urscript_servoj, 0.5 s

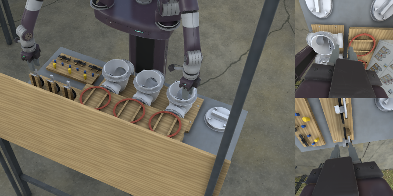R joints 25 50 16 83 0 32 -116, 468 -379 167, -1 0 -100, 100 1 -1, 30. L joints 35 35 7 99 0 39 45, 409 432 283, 0 0 -100, 99 -17 0, 30. Torso joints 831. Base. Camera 1531 697 1559, -61 -25 -76, -41 91 3
servoj([0.4389, 0.8775, 0.2772, 1.4442, 0.0003, 0.5510, -2.0175]) # right
rq_move(175) # right
servoj([0.6116, 0.6192, 0.1139, 1.7240, 0.0006, 0.6788, 0.7927]) # left
rq_move(174) # left
set_torso([0.831])
set_base([0.000, 0.000, 0.0000])

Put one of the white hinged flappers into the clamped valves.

servoj([0.4397, 0.9415, 0.2919, 1.4067, 0.0001, 0.5066, -2.0177]) # right
set_base([0.000, 0.000, 0.0004])
